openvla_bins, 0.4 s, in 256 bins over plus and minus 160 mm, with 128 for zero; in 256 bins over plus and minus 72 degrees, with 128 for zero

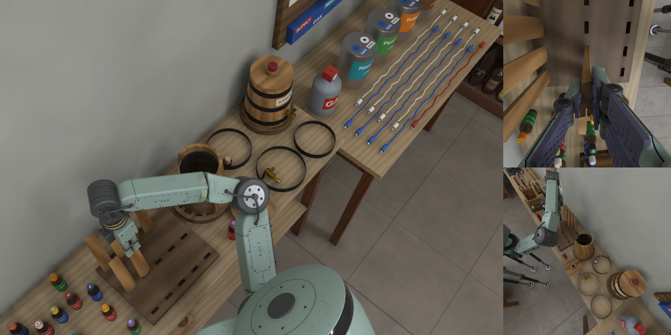R -332 214 1356, 4 57 82, 76 51 -40, 10. Base. Camera 1496, 6 -50 -86

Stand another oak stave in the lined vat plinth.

136 111 131 131 108 94 0 128 128 128
